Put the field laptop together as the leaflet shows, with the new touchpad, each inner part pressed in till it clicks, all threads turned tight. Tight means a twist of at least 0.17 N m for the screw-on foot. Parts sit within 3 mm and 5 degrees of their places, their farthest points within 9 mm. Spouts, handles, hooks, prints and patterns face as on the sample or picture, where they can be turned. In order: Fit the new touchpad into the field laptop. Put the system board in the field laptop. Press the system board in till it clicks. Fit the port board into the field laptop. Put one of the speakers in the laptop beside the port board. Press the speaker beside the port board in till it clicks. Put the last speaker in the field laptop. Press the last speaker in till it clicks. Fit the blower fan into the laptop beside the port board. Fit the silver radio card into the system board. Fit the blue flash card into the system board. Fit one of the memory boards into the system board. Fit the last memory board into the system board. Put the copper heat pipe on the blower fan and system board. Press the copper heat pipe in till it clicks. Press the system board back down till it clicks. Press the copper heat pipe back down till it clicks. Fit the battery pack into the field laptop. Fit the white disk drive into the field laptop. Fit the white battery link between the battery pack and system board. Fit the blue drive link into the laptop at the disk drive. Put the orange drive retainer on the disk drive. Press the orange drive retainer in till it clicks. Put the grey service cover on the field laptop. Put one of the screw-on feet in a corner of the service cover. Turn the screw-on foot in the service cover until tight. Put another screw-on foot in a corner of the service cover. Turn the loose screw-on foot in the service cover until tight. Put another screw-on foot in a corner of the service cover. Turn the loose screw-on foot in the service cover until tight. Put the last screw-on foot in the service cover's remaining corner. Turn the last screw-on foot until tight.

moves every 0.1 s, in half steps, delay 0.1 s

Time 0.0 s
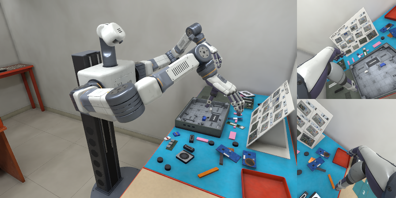C525 R570589411500600500587500452096t515488623i521606624m504606625r487607622l472604602e482563377 L588577525500600500413500548096t515512623i521394624m504394625r487393622l472396602e541579597

hold
Lm500502500
Li498500500m500519499r500511501l500502501
Li496500500m500544485r500542494l502524507
Li495500500m501555462r502564467l506554496
Lm502542456r503552448l507562468
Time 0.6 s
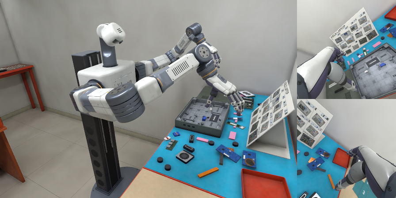C525 R570589411500600500587500451096t515488623i521606624m504606625r487607622l472604602e482563377 L588577525500600500413500548081t515512623i517394624m504438610r488436614l474422609e541579597

Li498500500m502519468r502524453l504538454
Lm501504487l502512463
Lm501501494l500499483
Lm500500495r500500498
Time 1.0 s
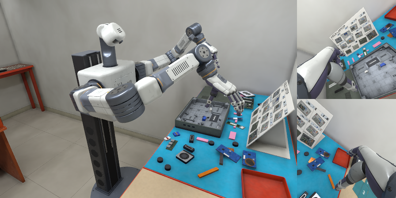C525 R570589411500600500587500451096t515488623i521606624m504606625r487607622l472604602e482563377 L588577525500600500413500548072t515512623i516395624m506456579r490460568l478461563e541579597

Lr500500499 B500495500
Lm500500498 B500485500
Ll501500499 B500475500
B500476500
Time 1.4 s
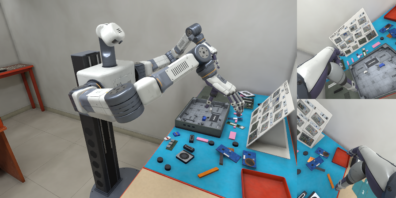C525 R569589409500600500587500452096t515488623i521606624m504606625r487607622l472604602e481563375 L587578523500600500413500548072t515512623i516394624m506456574r490460567l478461560e540579595

B500486500
hold
hold
hold
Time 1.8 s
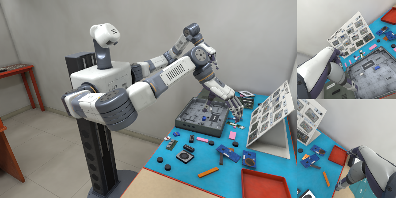C525 R565589403500600500587500451096t515488623i521606624m504606625r487607622l472604602e477563369 L584577517501600500413500549072t515512623i516394624m506456574r490460567l479461560e537579589

hold
hold
hold
hold
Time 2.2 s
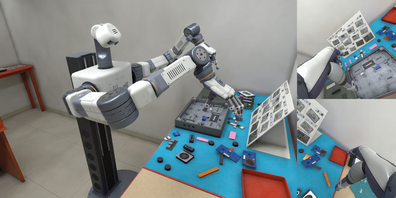C525 R565589403500600500587500451096t515488623i521606624m504606625r487607622l472604602e478563370 L584577517500600500413500549072t515512623i516394624m506456574r490460567l479461560e537579590

hold
hold
hold
R482490488500498500500 L500506476502490499500t500495501i500505501
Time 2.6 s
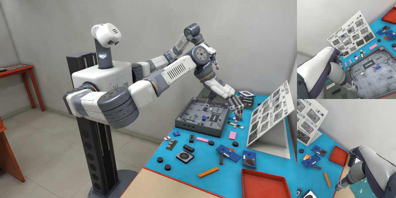C525 R566589404500600500587500452096t515488623i521606624m504606625r487607622l472604602e478563370 L584577518500600500413500548072t515512623i516394624m506456574r490460567l479461560e537579590

R461478476 L503516451502480499500t500488501i500511501
R431470456500496500500 L503534416504470498500t500487501i500513501
R408470440500494500500 L501548393505462498500t500487500i500513500
R393474431500492500500 L501562382508456499500t500488500i500513500
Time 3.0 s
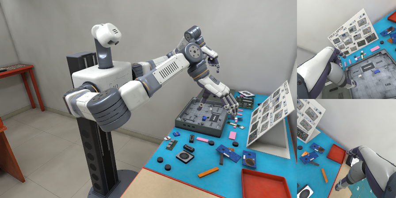C525 R557585399500600500588500453096t515488623i521606624m504606625r487607622l472604602e472562365 L585581507501600502407500536053t515500624i516407625m506456574r490460567l479461560e542579584

R389478431500492500500 L502566384508454499500t500487500i500513500e564490391
R390484433501492502500 L502570385506456499500t500497500i500503500e550470395
R392486434501492502500 L502570390505458498500t500487499i500512499m500500499r500499498l500500499e538448396
R390490433501492502500 L502574390505458498500t500497500i500505500m500500501r500499500l500500501e530438389
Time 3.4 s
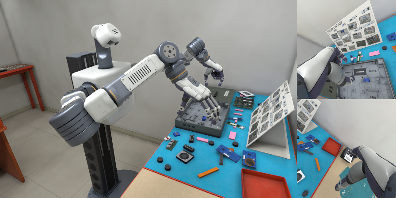C525 R536581385500600500591500458096t515488623i521606624m504606625r487607622l472604602e452564354 L585594485500600507400499507036t515489624i516419625m506456574r490460566l479461560e554577564

R389494431500492500500 L503574392506458499500t500497500m500500501l500500501e521432377
R389498431500492500500 L503576392507456501500t500495500i500505500m500500501l501500500e512436368
R391502430500492500500 L506576393504456500500t501478496i502521495m500500497r500500497l500500498e503446357
R392506432501492502500 L504578395504458500500t500494499i500506499m500500499r500500499l500500499
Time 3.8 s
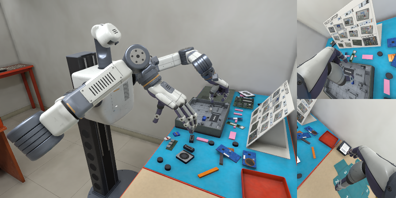C525 R515580372501600500593499463096t515488623i521606624m504606625r487607622l472604602e429569347 L586609464497599511402500479024t515481624i516428625m506456575r490460566l479461560e559565541

R396512436501494502500 L506578399504460500500t500505501i499493501
R413514446501494502500 L504584400505460502500r500500502l500500501
R439518461 L504584400505462502500m500500501r500500501
R466514478 L504588400505462502500
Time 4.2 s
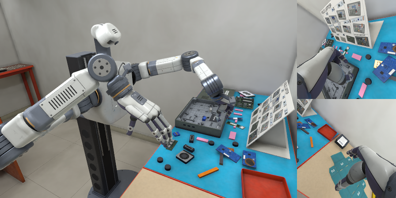C525 R495583359500600500594500467096t515488623i521606624m504606625r487607622l472604602e403576348 L587626442493599513413500451025t515482625i515425625m506457574r490460566l478461559e558570506

L505586406503464503500i500499500
L504576424503470501500
L503558446500480500500
L501534473500490500500
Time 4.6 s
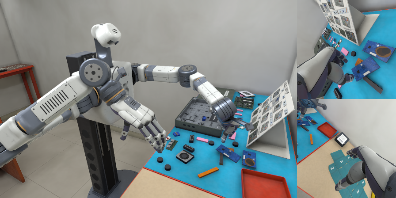C525 R494584358500600500594500467096t515488623i521606624m504606625r487607622l472604602e401577349 L587639428488598514424500435027t515482625i515425625m506457574r490460566l478461560e550580486

hold
hold
L503498501499500498500
hold
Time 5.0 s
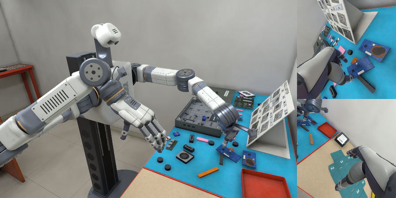C525 R494584359500600500594500467096t515488623i521606624m504606625r487607622l472604602e401577349 L587642426488598514426500433027t515483625i515425625m506457574r490460566l478461560e547583480

L504506498
L509518496
L514536492501500497500e485536480
L519550489e478548475
